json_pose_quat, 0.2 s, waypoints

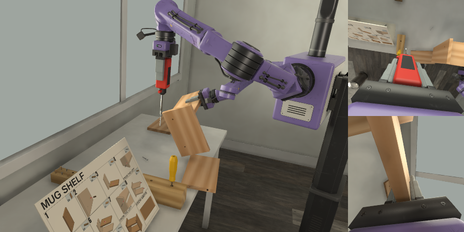R 577 60 1024, 87 23 -44, 38 26 89, 22. L 462 450 1242, 0 0 -100, 25 -97 0, 46. Base. Camera -151 1261 1458, 53 -78 -34, -81 -58 7
{"right": {"position": [0.577, 0.060, 1.024], "rotation": [0.356, 0.464, 0.710, 0.393], "gripper": 0.022}, "left": {"position": [0.462, 0.450, 1.242], "rotation": [0.000, -0.992, -0.126, 0.001], "gripper": 0.046}, "base": [0.000, 0.000, 0.000]}

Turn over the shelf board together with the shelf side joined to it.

{"right": {"position": [0.561, 0.065, 0.981], "rotation": [0.255, 0.569, 0.626, 0.468], "gripper": 0.000}, "left": {"position": [0.460, 0.449, 1.244], "rotation": [0.000, -0.992, -0.127, -0.002], "gripper": 0.036}, "base": [-0.001, 0.000, 0.000]}
